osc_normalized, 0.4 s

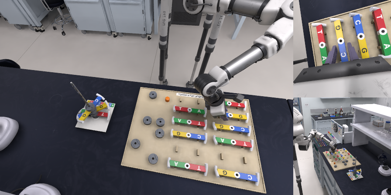R 660 173 35, 3 57 -82, 100 -2 2, 34. Base. Camera 1009 -79 668, -52 -14 -84, -17 98 -6

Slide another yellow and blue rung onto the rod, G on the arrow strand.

[0.000, 0.000, 0.000, 0.000, 0.000, 0.000, 0.79, 0.000, 0.000, 0.000]
